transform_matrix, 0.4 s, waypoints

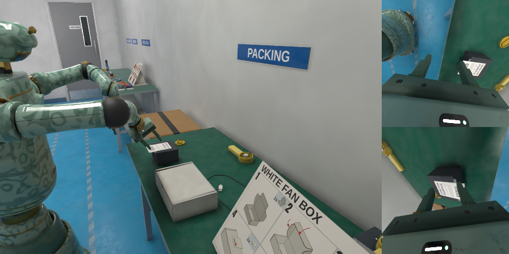R 574 16 133, 53 16 -83, -85 6 -53, 54. L 454 148 172, 14 -1 -99, 99 -1 14, 66. Base. Camera 349 -971 605, 36 86 -37, 92 -40 -2
right matrix: 0.037 -0.846 0.532 0.574 -0.986 0.056 0.158 0.016 -0.163 -0.531 -0.832 0.133; gripper: 0.054
left matrix: 0.014 0.990 0.138 0.454 1.000 -0.013 -0.011 0.148 -0.009 0.138 -0.990 0.172; gripper: 0.066
base: 0.000 0.000 0.000

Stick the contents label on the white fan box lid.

right matrix: -0.002 -0.557 0.831 0.518 -1.000 0.018 0.009 0.066 -0.020 -0.831 -0.557 0.120
left matrix: 0.013 0.991 0.134 0.454 1.000 -0.012 -0.004 0.212 -0.003 0.134 -0.991 0.189
